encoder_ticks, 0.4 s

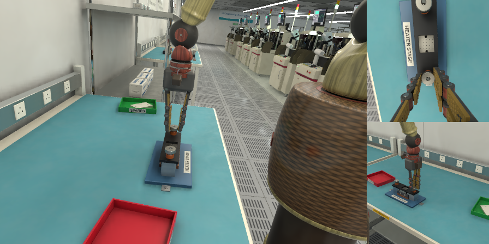R joints -13 20 41 97 0 21 82, 506 110 950, 0 0 -100, 93 36 0, 26. Torso joints 388. Camera 228 767 1257, 33 -86 -38, -91 -39 11
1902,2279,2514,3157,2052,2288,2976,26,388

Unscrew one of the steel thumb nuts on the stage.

1902,2277,2515,3156,2048,2290,2399,14,388
